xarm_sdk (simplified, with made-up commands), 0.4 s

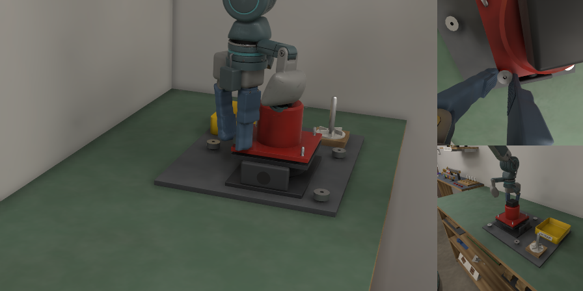R 609 184 87, 0 1 -100, -97 23 0, 24. Camera 40 1086 488, 53 -77 -36, -82 -58 4
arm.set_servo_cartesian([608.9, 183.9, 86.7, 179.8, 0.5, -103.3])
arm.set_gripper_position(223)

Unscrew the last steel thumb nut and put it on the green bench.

arm.set_servo_cartesian([604.6, 176.1, 87.4, 179.9, -0.1, -70.7])
arm.set_gripper_position(0)
